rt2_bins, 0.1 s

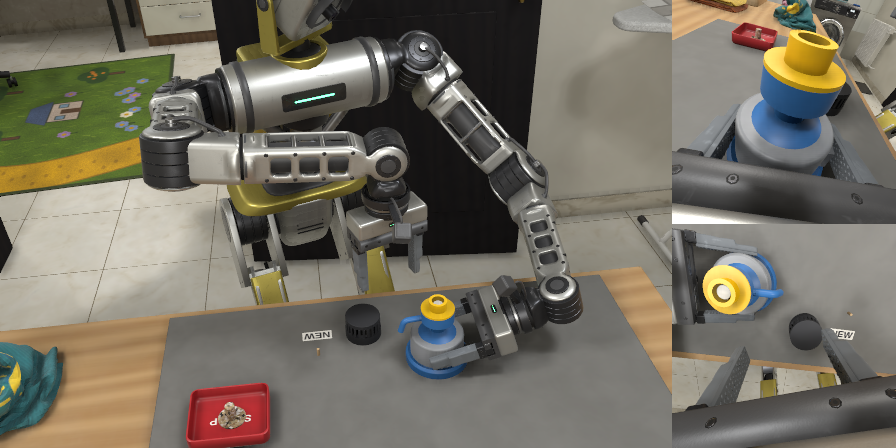R 427 1 161, 1 0 -100, 8 -100 0, 78. L 483 50 48, -26 -92 -29, -96 27 0, 84. Base. Camera 1223 -329 866, -78 25 -58, 34 94 -6

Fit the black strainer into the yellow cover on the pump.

0 120 121 116 128 127 135 74 128 128 128 128 128 128 83 128 128 128
